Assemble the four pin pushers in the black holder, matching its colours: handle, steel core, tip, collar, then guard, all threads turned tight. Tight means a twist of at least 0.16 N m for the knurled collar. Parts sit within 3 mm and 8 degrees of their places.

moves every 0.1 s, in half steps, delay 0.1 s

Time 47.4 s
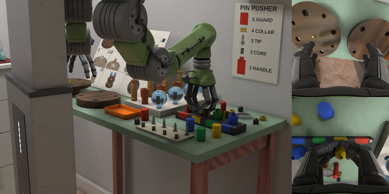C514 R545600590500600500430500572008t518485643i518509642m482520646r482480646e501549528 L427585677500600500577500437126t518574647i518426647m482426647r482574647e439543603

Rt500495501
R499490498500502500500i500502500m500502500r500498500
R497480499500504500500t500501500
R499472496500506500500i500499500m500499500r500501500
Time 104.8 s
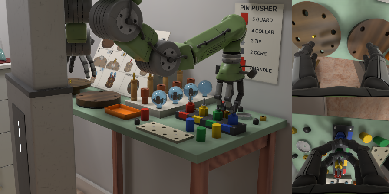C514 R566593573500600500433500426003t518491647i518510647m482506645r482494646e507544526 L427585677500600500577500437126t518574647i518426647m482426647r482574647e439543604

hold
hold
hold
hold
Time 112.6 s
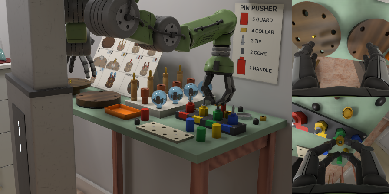C514 R557589577494599486591500459018t518483647i518517647m482507643r482492643e507529530 L427585677500600500577500437126t518574647i518426647m482426647r482574647e439543604

R499508498
R499508498
R499510498
R499510498
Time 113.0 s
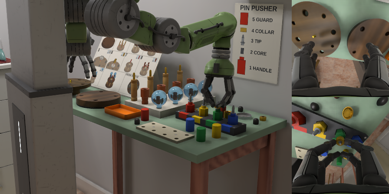C514 R557591577494599486591500459018t518483647i518517647m482507643r482492643e507530530 L427585677500600500577500437126t518574647i518426647m482426647r482574647e439543604

R499508498
R499508498
hold
Rt500508497i500488496m500499499r500502499
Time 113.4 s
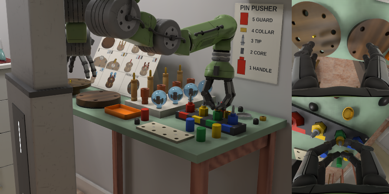C514 R557593577494599487591500459018t518483647i518517647m482507643r482492643e507531530 L427585677500600500577500437126t518574647i518426647m482426647r482574647e439543604

Rt501510496i500486495m500496498r500504498
Rt501512495i500484494m500494497r500506497
R497502497500504500500t500514494i500480492m500491496r500509496
R495502498500524500500t500515494i500478491m500490495r500511495
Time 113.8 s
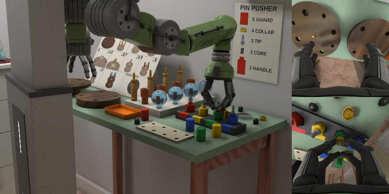C514 R557593577494599487591500459017t519484646i518517646m482506643r482493643e507531530 L427585677500600500577500437126t518574647i518426647m482426647r482574647e439543604

R492502501500552500500i500477490m500489495r500511495
R491502505500580500500
R491502510501602502500
R493502511501610502500
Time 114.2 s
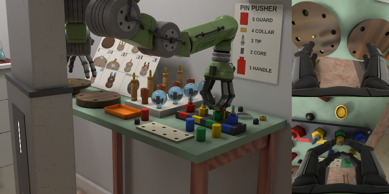C514 R556593578490599490570500429017t519484646i518517646m482506642r482494643e507533530 L427585677500600500577500437126t518574647i518426647m482426647r482574647e439543604

R496502512498612501500
R498502511500612500500
R500502513501614502500
R504502511501612502500
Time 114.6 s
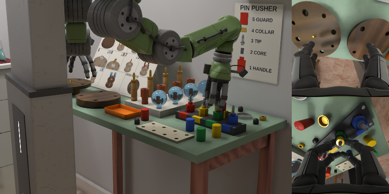C514 R555593582486599501495500400017t519484646i518517646m482506643r482494643e507538529 L427585677500600500577500437126t518574647i518426647m482426647r482574647e439543604

R506502511500612500500
R509502507500612500500
R510502505501612502500
R512502504501612502500
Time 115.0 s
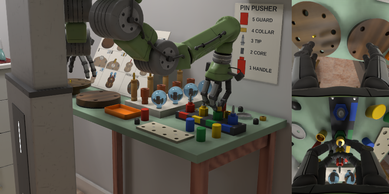C514 R556593585491599511422500437017t519484646i518517646m482506643r482494643e506545527 L427585677500600500577500437126t518574647i518426647m482426647r482574647e439543604

R513502502500612500500
R514502497500612500500
R513502493500612500500
R512502492500612500500
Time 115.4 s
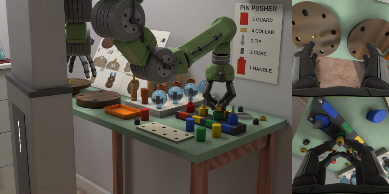C514 R560594586502599515401500516017t519484646i518517646m482506643r482494643e503549525 L427585677500600500577500437126t518574647i518426647m482426647r482574647e439543604

R511502490500612500500
R508502487500612500500
R505502485500614500500
R503502484500612500500
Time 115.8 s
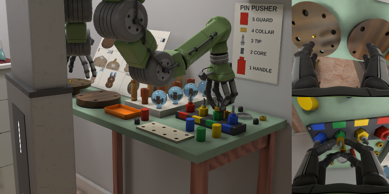C514 R563594584512599508446500584017t519484646i518517646m482506643r482494643e503551526 L427585677500600500577500437126t518574647i518426647m482426647r482574647e439543604

R500502483500612500500
R497502484500612500500
R492502484500612500500
R491502486500612500500
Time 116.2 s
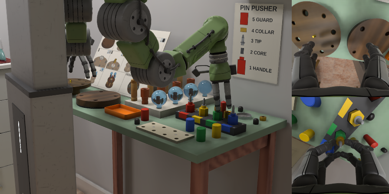C514 R563594580514599496527500596017t519484646i518517646m482506643r482494643e504552528 L427585677500600500577500437126t518574647i518426647m482426647r482574647e439543604

R489502487500612500500
R486502490500612500500
R487502492498608501500t500512495i501483493m500492496r500508496
R488502496498590501500t500504499i500494498m500497499r500503499
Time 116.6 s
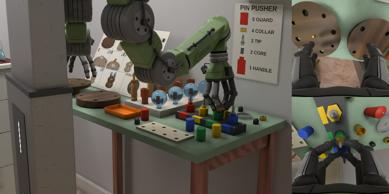C514 R561594577507599487590500544017t519484646i518517646m482506643r482494643e506552531 L427585677500600500577500437126t518574647i518426647m482426647r482574647e439543604

R490502497500566500500t500499500i500501500m500501500r500499500
R495502498500538500500t500499500i500501500m500501500r500499500
Rt500498500i500502500m500502500r500498500
Rt500498500i500502500m500502500r500498500
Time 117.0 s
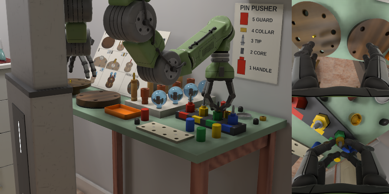C514 R559594577499599485600500494020t518482646i518518646m482507643r482493643e508552532 L427585677500600500577500437126t518574647i518426647m482426647r482574647e439543604

Rt500496500i500504500m500503500r500497500
Ri500502500m500503500r500497500
Rt500499500m500507501r500493501
R497498499500496500500m500509502r500492502
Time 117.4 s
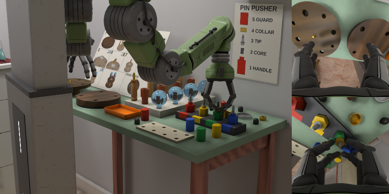C514 R559594577499599485600500493027t518478646i518521646m482510643r482490643e508552532 L427585677500600500577500437126t518574647i518426647m482426647r482574647e439543604

R499498498500490500500m500508503r500492503
R503498497500472500500m500506502r500494502
R506500498502448499500r500496501
R509500501502422499500m500503501r500497501
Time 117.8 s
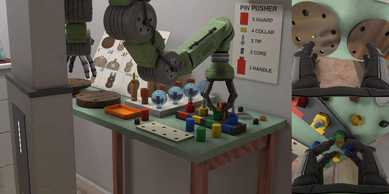C514 R559594577500599485600500503027t518479646i518521646m482519646r482481646e508552532 L427585677500600500578500437126t518574647i518426647m482426647r482574647e439543604

R511498502500402500500
R510496505500394500500
R509498507500392500500
R507500508500392500500
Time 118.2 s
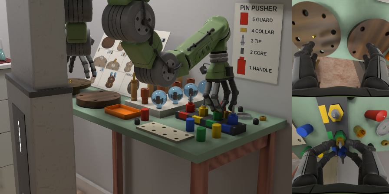C514 R562594578510599489575500566027t518479646i518521646m482521647r482479647e506553530 L427585677500600500577500437126t518574647i518426647m482426647r482574647e439543604

R506498511500392500500
R502498512500392500500
R498498511502394499500
R495500510502394499500
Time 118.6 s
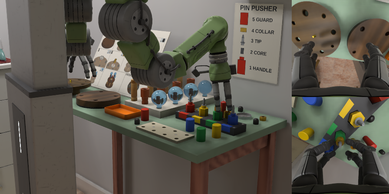C514 R563594581514599499502500600027t518479646i518521646m482522647r482479647e504553527 L427585677500600500577500437126t518574647i518426647m482426647r482574647e439543604

R493500511500392500500
R490500508500392500500
R489498506500392500500
R487498505500392500500
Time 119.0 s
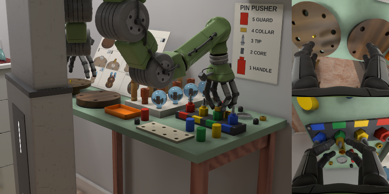C514 R562594584510599511429500570027t518479646i518521646m482522647r482479647e503552525 L427585677500600500577500437126t518574647i518426647m482426647r482574647e439543604

R486500503502392499500
R487498498502392499500
R486498496500392500500
R485500495500392500500
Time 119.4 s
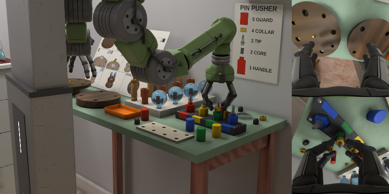C514 R559594586499599515400500495027t518479646i518521646m482522647r482479647e504550526 L427585677500600500577500437126t518574647i518426647m482426647r482574647e439543604

R487500492500392500500
R490498489500392500500
R491498486502392499500
R493498486502392499500
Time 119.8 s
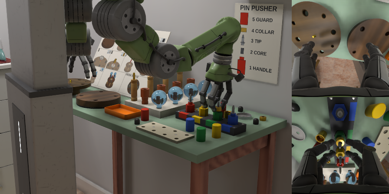C514 R556594584488599509435499424027t518479646i518521646m482522647r482479647e507545528 L427585677500600500577500437126t518574647i518426647m482426647r482574647e439543604

R495498485500392500500
R497500484500392500500
R501500485502390499500
R504498486502390499500
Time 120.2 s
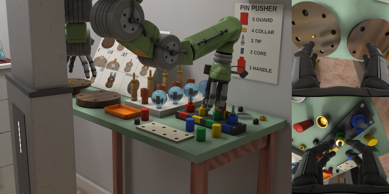C514 R555594581485599498511500401027t518479646i518521646m482522647r482479647e508540530 L427585677500600500578500437126t518574647i518426647m482426647r482574647e439543604

R505498485499396498500
R507498489499414498500
R506498494500434500500t500503500i500498500m500497500r500503500
R502500495500460500500t500508500i500492500m500495500r500505500
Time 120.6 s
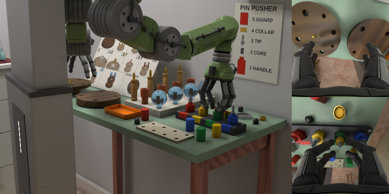C514 R556594578491599489576500436027t518479646i518521646m482522647r482479647e508535531 L427585677500600500577500437126t518574647i518426647m482426647r482574647e439543604

R501500496500484500500t500505500i500495500m500495500r500505500
R501498497500496500500t500502500i500501500m500495500r500505500
Rt500499500i500501500m500495500r500505500
R499500498t500502499i500497499m500499499r500501499
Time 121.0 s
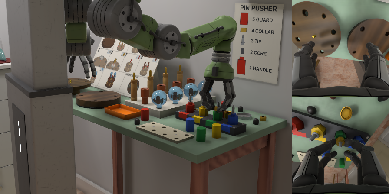C514 R557594578493599487587500451021t518482647i518519647m482517647r482484647e508534531 L427585677500600500577500437126t518574647i518426647m482426647r482574647e439543604

Rt500508497i500488496m500492496r500508496
Rt500514495i500480493m500484493r500516493
Rt500517493i500475490m500480491r500520491
Rm500486494r500514494
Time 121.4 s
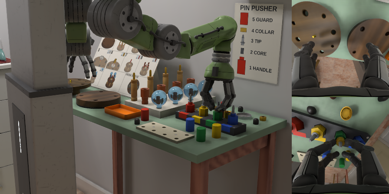C514 R557594578493599487587500451018t518484646i518518646m482508643r482492643e508534531 L427585677500600500577500437126t518574647i518426647m482426647r482574647e439543604

Rt500517493i500476490
Rt500513496i500483494m500494498r500506498
Rt500508497i500489496m500499500r500501500
Rm500499500r500501500
hold
R499498498500504500500t500509497
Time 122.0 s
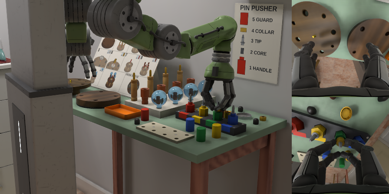C514 R557594578493599487587500451018t518484647i518517647m482507644r482493644e508534531 L427585677500600500577500437126t518574647i518426647m482426647r482574647e439543604

R496498499500526500500
R492500503502552499500
R491500505502580499500
R492500507500598500500t500510496i500487495m500497498r500503498
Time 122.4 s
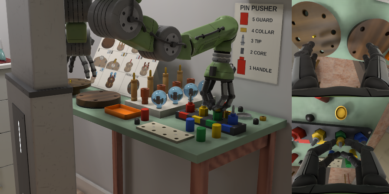C514 R556594579490599490570500429018t518484647i518517647m482507644r482493644e508535531 L427585677500600500577500437126t518574647i518426647m482426647r482574647e439543604

R493500509500608500500t500511495i500485494m500495497r500505497
R496498512500610500500t500513495i500482493m500493496r500507496
R498498511501610502500t500514494i500480492m500491496r500509496
R502498512500610500500t500516494i500478491m500489495r500511495
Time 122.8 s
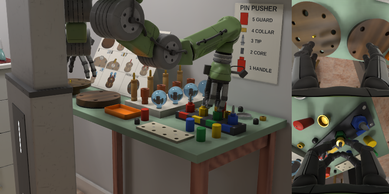C514 R555594582485599500497500400017t518484647i518517647m482506643r482494643e508540529 L427585677500600500577500437126t518574647i518426647m482426647r482574647e439543604

R504500511500610500500t500517493i500476489m500487494r500513494
R505500509500610500500
R509498507500610500500
R510500505500610500500
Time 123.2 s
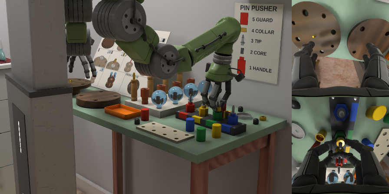C514 R556594584490599511424500435017t518484647i518517647m482506643r482495643e506546527 L427585677500600500577500437126t518574647i518426647m482426647r482574647e439543604

R511500502500610500500
R513500500500612500500
R514498497500610500500
R513498495500610500500
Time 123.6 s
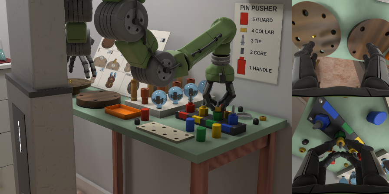C514 R559594585502599515401500513017t518484647i518517647m482506643r482495643e504551525 L427585677500600500577500437126t518574647i518426647m482426647r482574647e439543604

R510500492500610500500
R509500490500612500500
R508498487500612500500
R505498485502610499500
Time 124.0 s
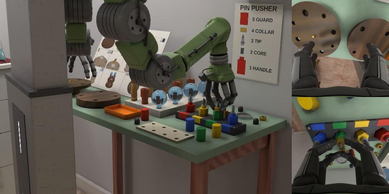C514 R562594584512599508444500583017t518484647i518517647m482506643r482495643e503553526 L427585677500600500577500437126t518574647i518426647m482426647r482574647e439543604

R503500484502610499500
R499500485500610500500
R495498487500610500500
R495500485500610500500
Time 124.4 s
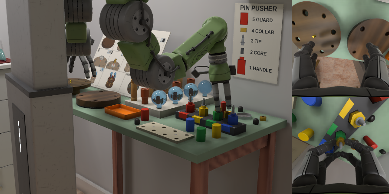C514 R563594580515599497524500597017t518484647i518517647m482506643r482495643e504554527 L427585677500600500577500437126t518574647i518426647m482426647r482574647e439543604

R493500486500610500500
R489500487501610502500
R487498492501610502500
R487498494500606500500t500513495i500481493m500491496r500509496
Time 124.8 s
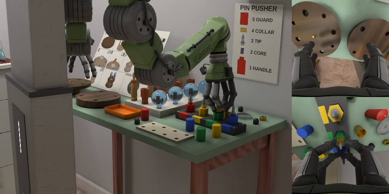C514 R561594578507599487588500547017t518484647i518517647m482506643r482495643e506554530 L427585677500600500577500437126t518574647i518426647m482426647r482574647e439543604

R490500495500588500500t500504499i500493498m500497499r500503499
R490500497500566500500t500499500i500501500m500501500r500499500
R495498498500536500500t500499500i500501500m500501500r500499500
R497500497t500499500i500502500m500502500r500498500
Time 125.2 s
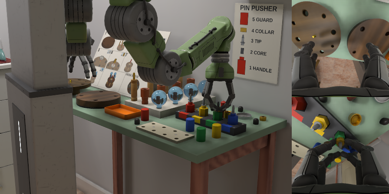C514 R558594577498599485599500490020t518482647i518518647m482507644r482493644e508552532 L427585677500600500577500437126t518574647i518426647m482426647r482574647e439543604

Rt500498500i500502500m500502500r500498500
Rt500495499i500505499m500507500r500493500
Rm500510502r500490502
R499498498t500498500i500501500m500510503r500490503
